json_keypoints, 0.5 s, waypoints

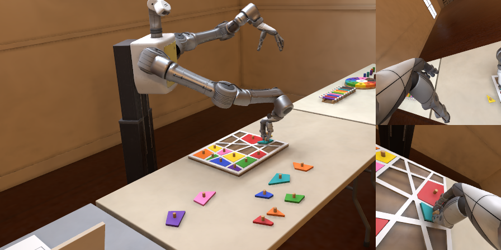R 624 -5 46, -3 -6 -100, -65 76 -2, 5, tips 17 38 134, 25 62 135, 7 58 136, -11 45 67. L 625 266 476, 0 0 -100, -100 0 0, 104, tips 9 10 133, 25 -112 135, 7 -113 135, -11 -113 131. Base. Camera 740 -1994 892, -25 90 -35, 97 24 -7
{"right": {"points": [627.9, 2.5, 166.1, 632.5, -14.1, 46.6, 616.0, 4.9, 46.0], "thumb": [16.6, 38.5, 134.0], "index": [25.3, 61.9, 135.2], "middle": [6.8, 57.6, 135.6], "ring": [-10.7, 44.6, 66.6]}, "left": {"points": [625.2, 265.7, 596.2, 563.1, 265.7, 476.3, 686.8, 265.7, 476.1], "thumb": [8.8, 9.9, 133.1], "index": [24.9, -112.5, 134.8], "middle": [6.5, -112.6, 135.3], "ring": [-11.4, -113.2, 131.3]}, "base": [0.0, 0.0, 0.000]}

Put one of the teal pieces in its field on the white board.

{"right": {"points": [626.7, -1.7, 158.0, 632.9, -10.5, 38.0, 619.8, 4.7, 37.9], "thumb": [16.8, 42.3, 133.4], "index": [24.8, 59.5, 134.3], "middle": [6.7, 55.6, 134.3], "ring": [-10.7, 44.1, 67.2]}, "left": {"points": [625.1, 265.8, 596.1, 563.2, 265.9, 476.1, 686.9, 265.9, 476.0]}, "base": [-0.1, -0.2, 0.000]}
